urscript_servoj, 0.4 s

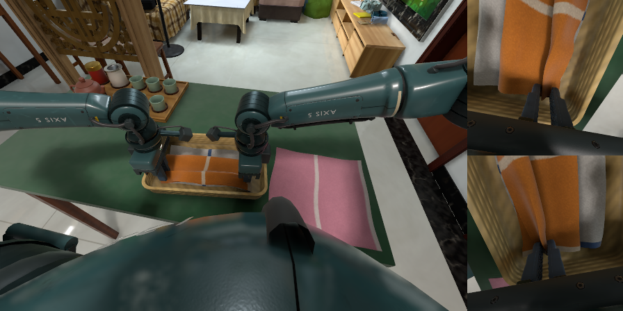R joints 95 7 -110 99 -88 70 -8, 375 36 24, 0 0 -100, 99 15 0, 10. L joints 86 68 -103 129 -101 78 -19, 335 257 25, -1 -1 -100, -99 -15 1, 16. Torso joints 285. Base. Head 12 52. Camera 102 16 456, 60 13 -79, 21 -98 0
servoj([1.6623, 0.1185, -1.9135, 1.7288, -1.5341, 1.2290, -0.1317]) # right
rq_move(232) # right
servoj([1.5050, 1.1841, -1.7921, 2.2521, -1.7611, 1.3670, -0.3337]) # left
rq_move(217) # left
set_torso([0.285])
set_base([0.000, 0.000, 0.0000])
set_head([0.2102, 0.9073])

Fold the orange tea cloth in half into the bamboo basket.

servoj([1.6574, 0.1190, -1.9177, 1.7260, -1.5344, 1.2272, -0.1358]) # right
rq_move(234) # right
servoj([1.5041, 1.1837, -1.7925, 2.2517, -1.7622, 1.3661, -0.3336]) # left
rq_move(224) # left
